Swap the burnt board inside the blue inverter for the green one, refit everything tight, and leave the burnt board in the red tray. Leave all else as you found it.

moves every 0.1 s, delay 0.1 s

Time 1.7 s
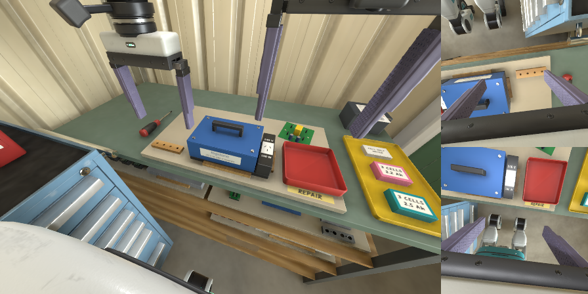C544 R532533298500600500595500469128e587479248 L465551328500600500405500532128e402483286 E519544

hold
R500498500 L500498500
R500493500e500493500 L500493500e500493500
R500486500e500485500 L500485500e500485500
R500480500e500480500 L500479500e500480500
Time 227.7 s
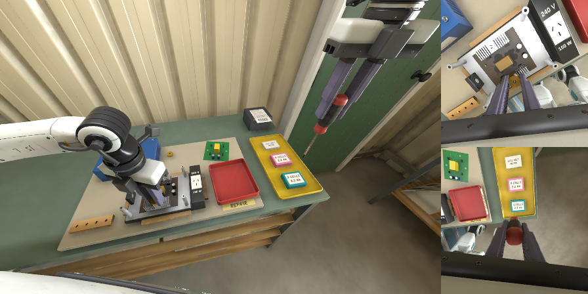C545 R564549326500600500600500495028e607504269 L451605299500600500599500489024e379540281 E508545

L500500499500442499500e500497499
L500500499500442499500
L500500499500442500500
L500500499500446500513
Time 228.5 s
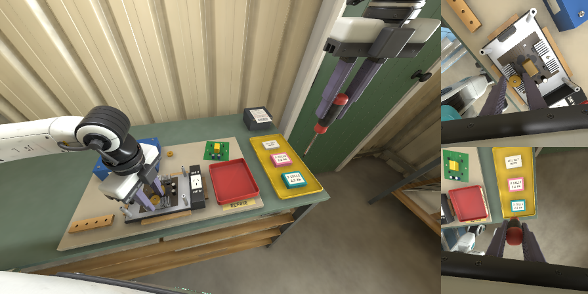C545 R564548326500600500600500495028e607504269 L451605299500600500526500597037e378541281 E508545

L500500500500525500500
L501499500500547500500
L500500500500557500500
L500500500500559500500e498498499
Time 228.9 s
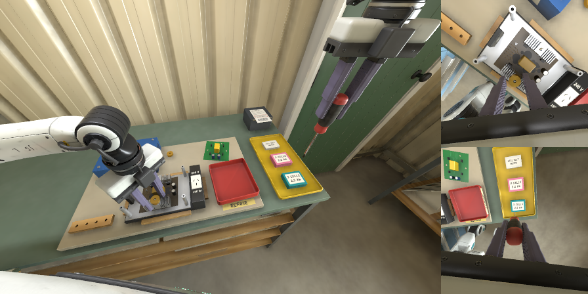C545 R564548326500600500600500495028e607504269 L452604299500600500559500581037e379541281 E508545

L500500500500558500500
L500500500500558500500
L500500500500558500500
L500500501500558499500e499495499
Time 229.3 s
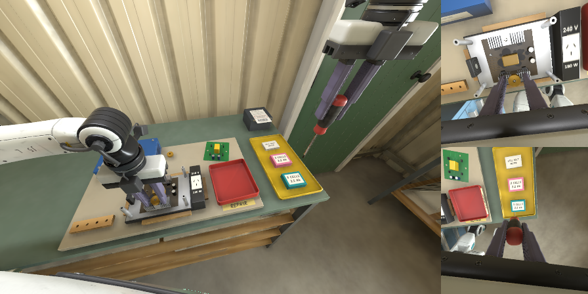C545 R564549326500600500600500495028e607504269 L451605299500600500600500504037e379541281 E508545

L500500500500558499500
L500499500500558500500
L500500500500559500500
L500500500500559500500
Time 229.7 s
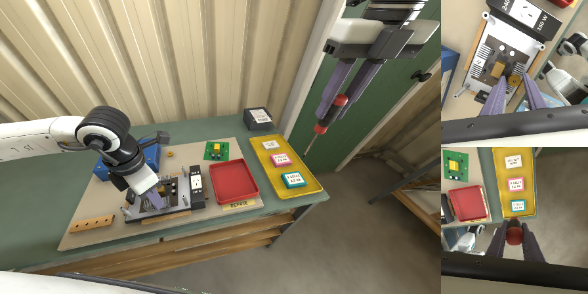C545 R564549326500600500600500495028e607504269 L452605299500600500557500418037e379540281 E508545

L500500500500558500500
L500500500500558500500e498498499
L500500500500558500500
L500500500500558500500
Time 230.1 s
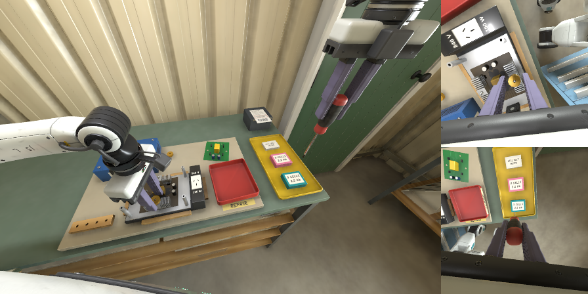C545 R564549326500600500600500495028e607504269 L451605299500600500483500402037e379541281 E508545

L500501500500558500500
L500500500500558500500
L500500499500558500500e500498500
L500500499500558500500
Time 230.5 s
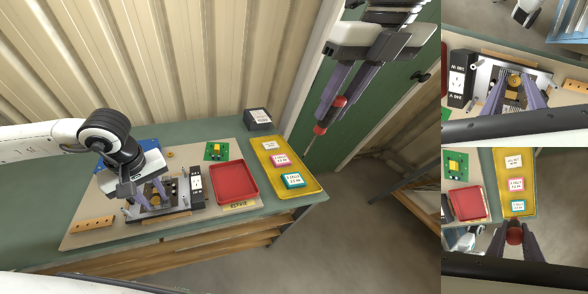C545 R564550326500600500600500495028e607505269 L451606299500600500413500452037e379541281 E508545

L500500500500558500500
L500500501500558500500
L499500500500559501500e500498501
L500500500500555501463
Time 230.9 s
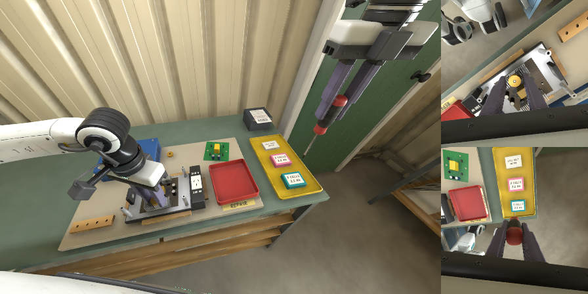C545 R564549326500600500600500495028e607504269 L452605299500600500407500537037e378541281 E508545

L500499500500533500500
L500500500500511500500
hold
hold
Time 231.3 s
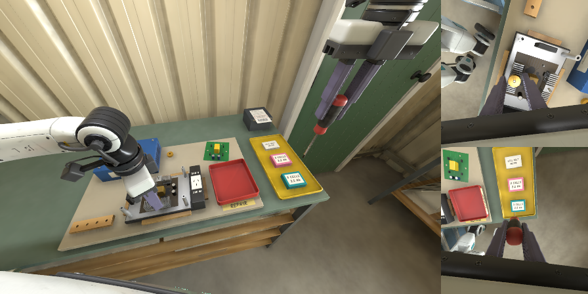C545 R564549326500600500600500495028e607504269 L452605299500600500439500579026e379540281 E508545

hold
L500500500500496500500
L500500500500475500500
L500500500500453500500
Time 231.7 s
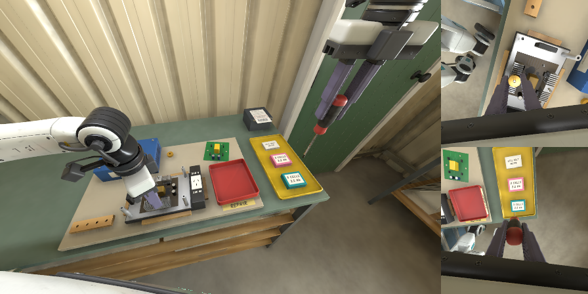C545 R564549326500600500600500495028e607504269 L451605299500600500433500574025e379540281 E508545

L500500500500444500500e500499500
L500500500500442500500
L500500500500441500500
L500500500500442500500e500500500
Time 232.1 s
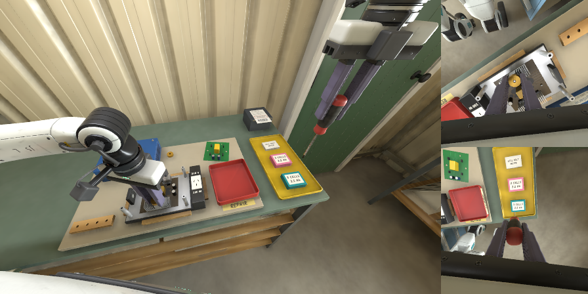C545 R564549326500600500600500495028e607504269 L451605299500600500400500510025e379540281 E508545

L500500500500442500500
L500500500500442500500
L500500500500442500500e500500500
L500500500500441500500
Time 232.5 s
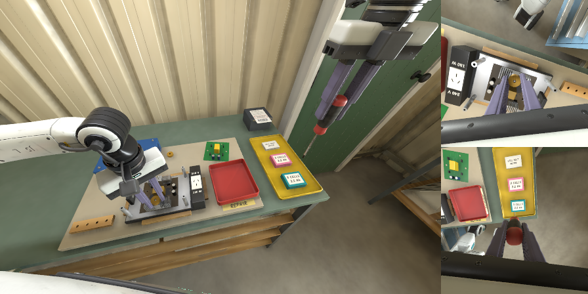C545 R564549326500600500600500495028e607504269 L452605299500600500430500429025e379541281 E508545

L500500500500441500500
L500500500500442500500e499498500
L500500500500442500500
L500500500500442500500
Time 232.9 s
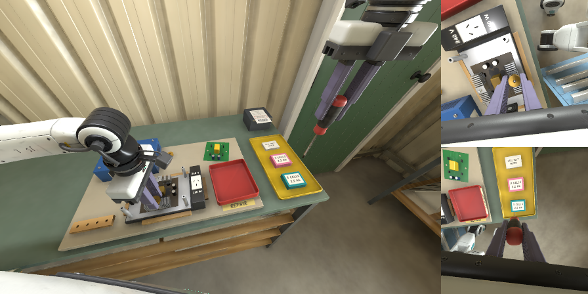C545 R564549326500600500600500495028e607504269 L452605299500600500512500401025e379540281 E508545

L500500500500442500500
L500500500500441500500
L500500500500441500500
L500500500500442500500e498499499
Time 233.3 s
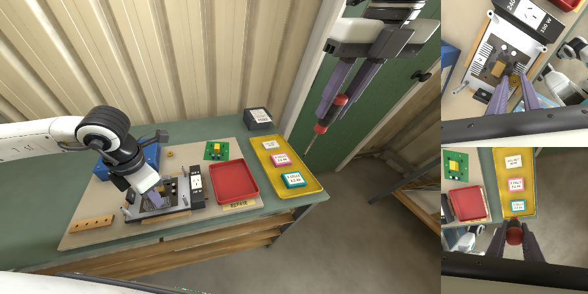C545 R564549326500600500600500495028e607504269 L452604299500600500585500447025e379541281 E508545

L500500500500442500500
L500500500500442500500
L500500500500442500500e499498500
L500500500500442500500
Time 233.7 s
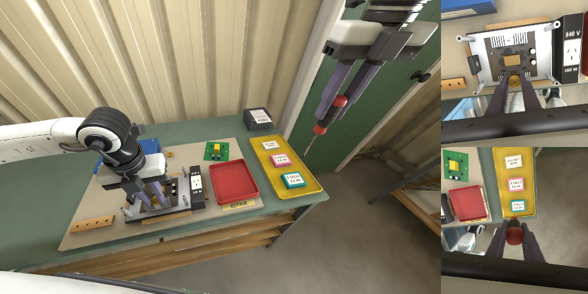C545 R564549326500600500600500495028e607504269 L451605299500600500594500533025e379541281 E508545

L500500500500441500500
L500500500500445500500
L500500500500467500500
L500500500500489500500
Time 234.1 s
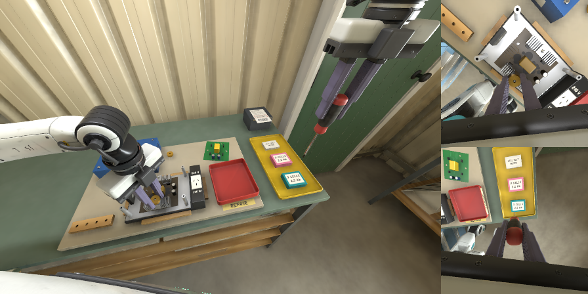C545 R564549326500600500600500495028e607504269 L451604299500600500536500593025e379541281 E508545

hold
hold
L500500500500500500512
hold
hold
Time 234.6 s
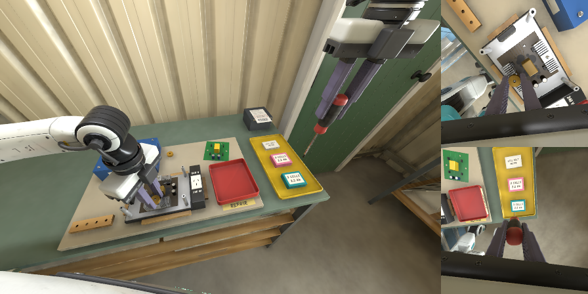C545 R564549326500600500600500495028e607504269 L451604299500600500526500597025e379541281 E508545

hold
L500500500500504500500
L500500500500525500500
L500500500500547500500
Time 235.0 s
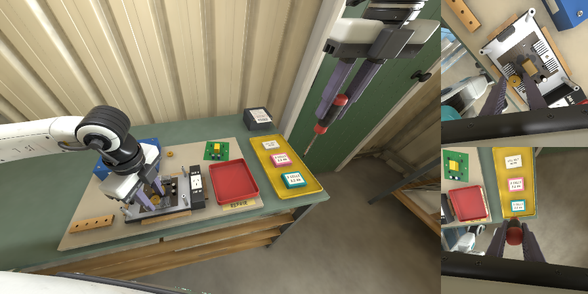C545 R564549326500600500600500495028e607504269 L451604299500600500528500596037e379541281 E508545

L500500500500556500500e500498500
L500500500500558500500
L500500500500558500500
L500500500500558500500
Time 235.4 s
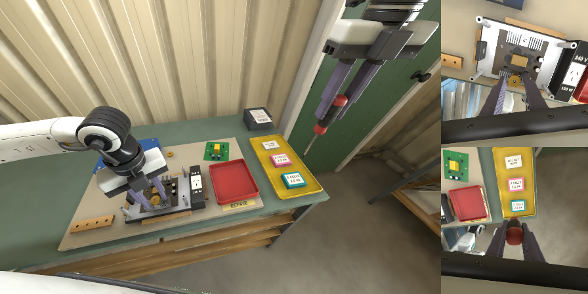C545 R564549326500600500600500495028e607504269 L451605299500600500588500547037e379541281 E508545

L500500500500558500500e499496500
L500500500500559500500
L500500500500559499500
L500500499500558499500
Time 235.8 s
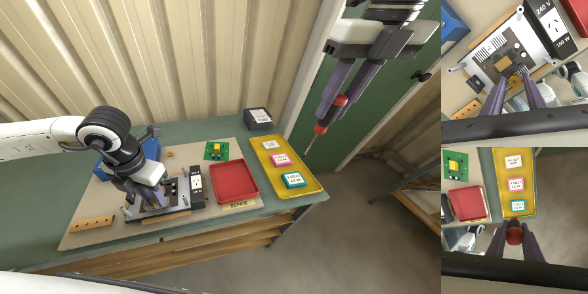C545 R564549326500600500600500495028e607504269 L451604299499600500592501461037e379540281 E508545

L500500500500558500500
L500500500500558500500
L500500500500558500500e500497500
L500500500500558500500
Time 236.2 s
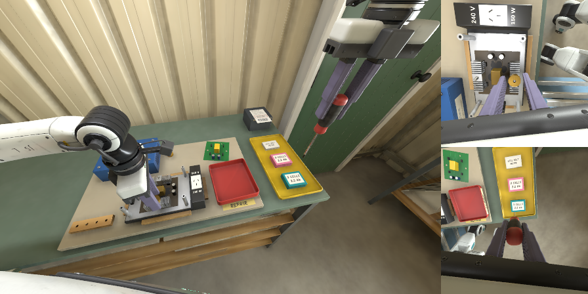C545 R564549326500600500600500495028e607504269 L451605299500600500527500404037e378541281 E508545

L500500500500558500500
L500500500500558500500
L500500500500558500500
L500500500500558500500e499496500
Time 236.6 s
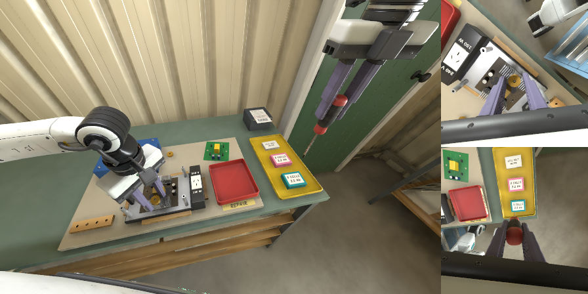C545 R564549326500600500600500495028e607504269 L452605299500600500442500418037e378540281 E508545

L500500500500559500500
L500500500500559500500
L500500500500558500500
L499500500500558500500
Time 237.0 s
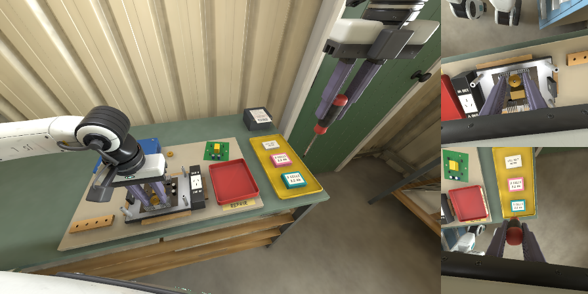C545 R564549326500600500600500495028e607504269 L452605299500600500400500495037e378540281 E508545

L499500500500558500500
L500500500500554500463e501497501
L500500500500533500500
L500500500501511500500
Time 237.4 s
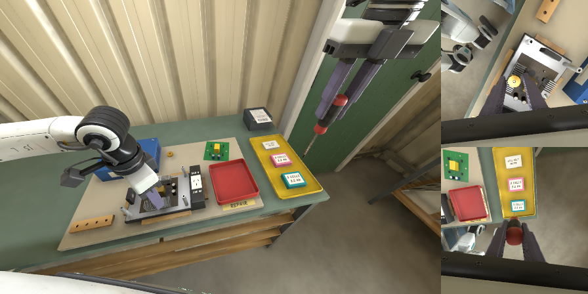C545 R564549326500600500600500495028e607504269 L451605299500600500435500576037e378539281 E508545

hold
L500500500500500500500
L500500500
L500500500500496500500
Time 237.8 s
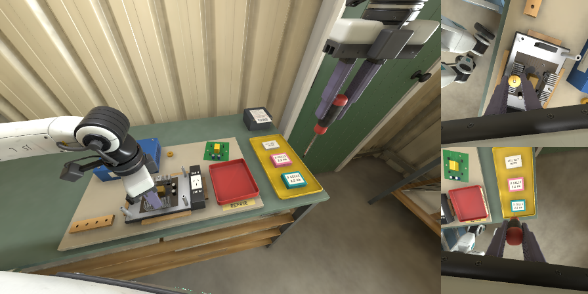C545 R564549326500600500600500495028e607504269 L451605299500600500439500579026e378539281 E508545

L500500500500475500500
L500500500500453500500
L500500500500444500500
L500500500500442500500
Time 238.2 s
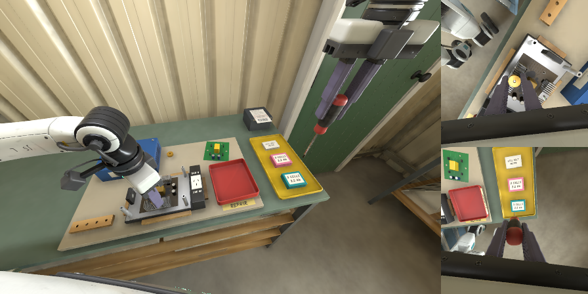C545 R564549326500600500600500495028e607504269 L451605299500600500414500551026e378540281 E508545

L500500500500442500500e501497501
L500500500500442500500
L500500500500442500500
L500500500500442500500
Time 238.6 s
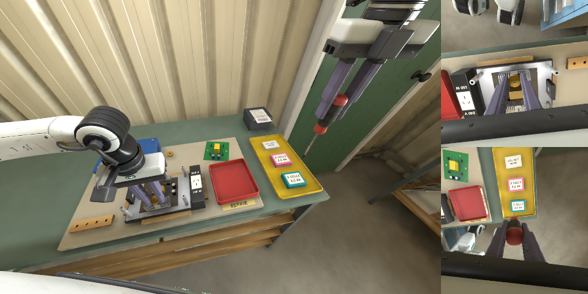C545 R564549326500600500600500495028e607504269 L452604299500600500406500466026e378539281 E508545

L500500500500441500500
L500500500500441500500
L500500500500442500500e499497500
L500500500500442500500
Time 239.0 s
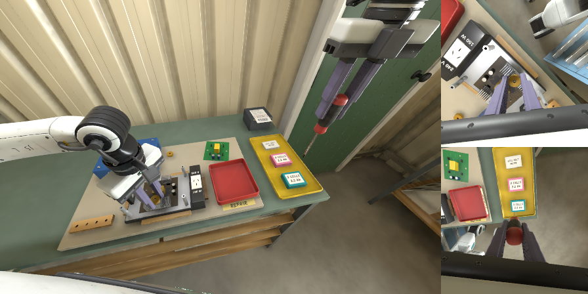C545 R564549326500600500600500495028e607504269 L452604299500600500468500405026e379540281 E508545

L499500500500442500500
L499500500500442499500
L500500500500441500500
L500500500500441500500
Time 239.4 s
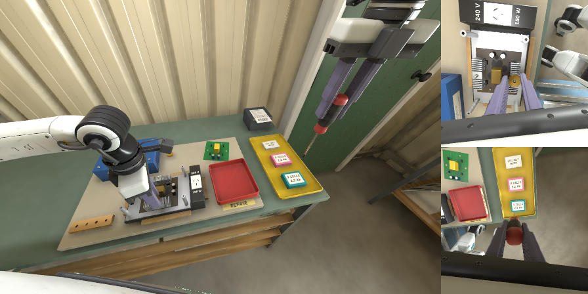C545 R564549326500600500600500495028e607504269 L451604299500600500553500415026e378540281 E508545

L500500500500442500500e498499499
L500500500500442500500
L500500499500442500500
L500500499500442500500
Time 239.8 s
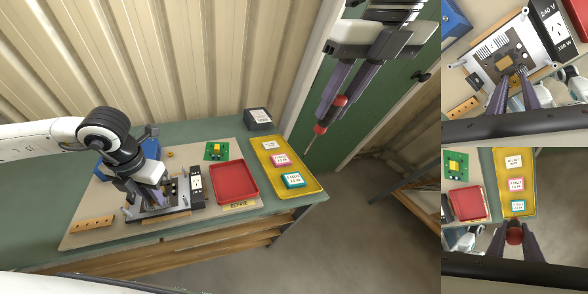C545 R564549326500600500600500495028e607504269 L451605299500600500599500489026e379541281 E508545

L500500499500442500500e500499500
L500500500500442500500
L500500500500441500500
L500500500500445500511
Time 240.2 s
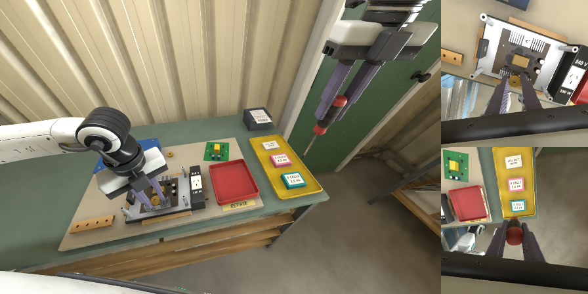C545 R564549326500600500600500495028e607505269 L451605299500600500571500570026e379541281 E508545

L500500500500467500500
L500500500500489500500
hold
L500500500500504500500
